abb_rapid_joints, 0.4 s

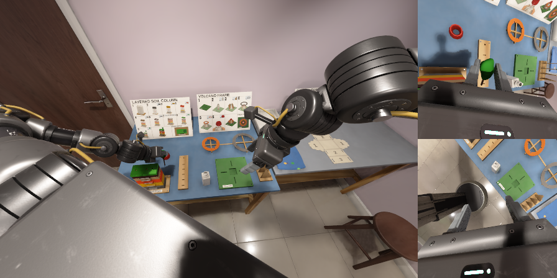R joints 108 9 -86 122 -68 12 -66, 373 35 482, -3 33 -94, 100 8 0, 74. L joints -3 87 -47 130 -6 -40 -58, 370 443 229, 58 -4 -81, 38 -87 31, 30. Torso joints 929. Base. Head 28 50. Camera 118 36 841, 57 30 -77, 47 -88 0
T_ROB_R: MoveAbsJ [107.8,9.4,-86.0,122.0,-67.7,11.5,-66.0], vmax, fine, tool0;
T_ROB_R: g_MoveTo 74.0;
T_ROB_L: MoveAbsJ [-3.1,86.8,-46.6,130.1,-6.4,-40.2,-58.2], vmax, fine, tool0;
T_ROB_L: g_MoveTo 29.5;
Set_torso [929.5];
Set_base [0.0,0.0,0.0];
Set_head [27.9,49.9];

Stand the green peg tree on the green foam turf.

T_ROB_L: MoveAbsJ [-14.3,89.0,-54.4,134.2,30.2,-32.4,-93.6], vmax, fine, tool0;
T_ROB_L: g_MoveTo 28.2;
